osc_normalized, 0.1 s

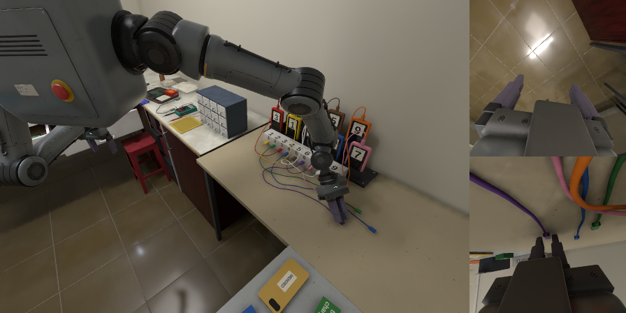R 56 -748 23, -61 -36 -71, 52 -85 -1, 18. L 247 305 85, 0 0 -100, 0 -100 0, 94. Base. Camera -455 -503 672, 76 18 -62, 19 -98 -5

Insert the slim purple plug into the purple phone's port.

[-0.011, -0.003, -0.010, 0.000, 0.000, 0.000, 0.61, 0.000, 0.000, 0.000, 0.000, 0.000, 0.000, -1.00, 0.000, 0.000, 0.000]
